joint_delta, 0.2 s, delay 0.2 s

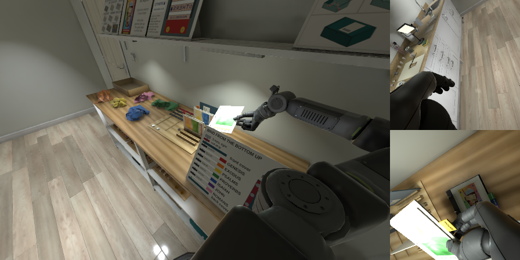R joints 84 121 -85 112 96 -53 137, 306 -587 248, 88 29 -38, -22 -46 -86, 0, tips 16 39 124, 24 55 125, 6 54 126, -10 43 56, -22 42 51. L joints 101 94 -61 141 83 -105 70, 275 381 344, 0 0 -100, -87 -50 0, 96, tips 15 12 123, 21 -106 124, 4 -106 125, -13 -107 122, -28 -104 102. Torso joints 376. Base. Head -43 39. Camera 51 -60 620, 57 -53 -62, -68 -73 0

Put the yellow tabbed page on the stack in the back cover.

R536589387461614497445501t502518493i497491496m499491495r500499501l501499501 L498500498500498502500500 T501 B500500500 E501500
